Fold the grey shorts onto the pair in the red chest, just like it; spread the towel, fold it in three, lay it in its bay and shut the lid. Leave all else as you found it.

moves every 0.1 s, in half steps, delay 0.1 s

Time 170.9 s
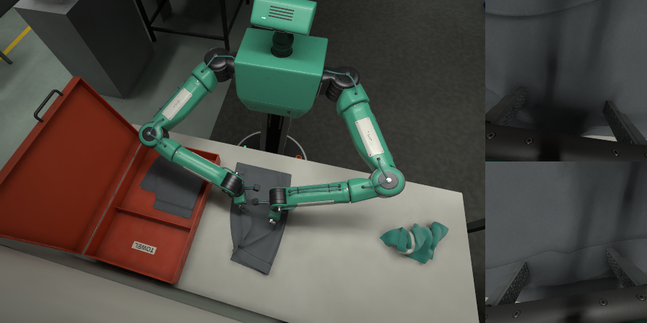C563 R496781342522598503512500401110e406708387 L531782324500600499525501597110e619698331

R476502499498502507500
R476500499499502509500
R476500499499502509500
R476502499500502506500
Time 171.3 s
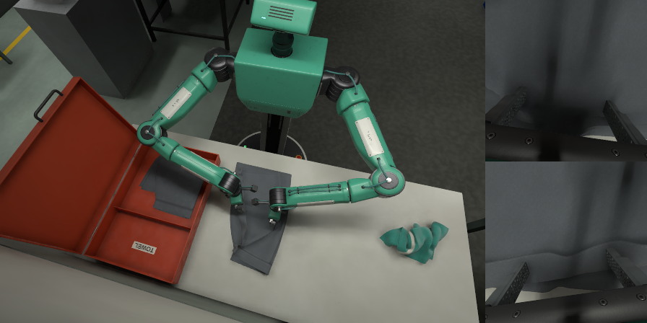C563 R491781341516599502511500401110e404706388 L531782324500600499525501597110e619698331

R476502499500502506500
R476500499498502507500
R478498498499502509500
R478498498499502509500
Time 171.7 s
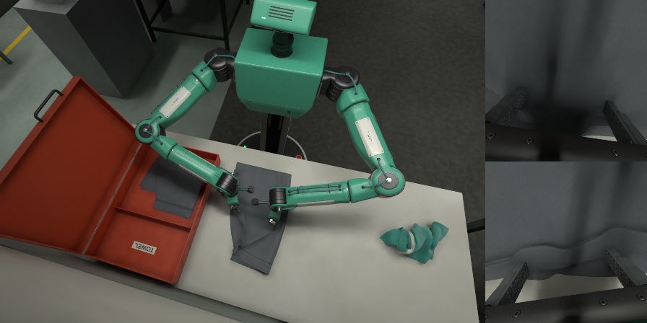C563 R486781341512599501509500400110e403706389 L531782324500600499525501597110e619698331

R478500498499502509500
R478500498499502509500
R478500498499502509500
R478500500499502509500
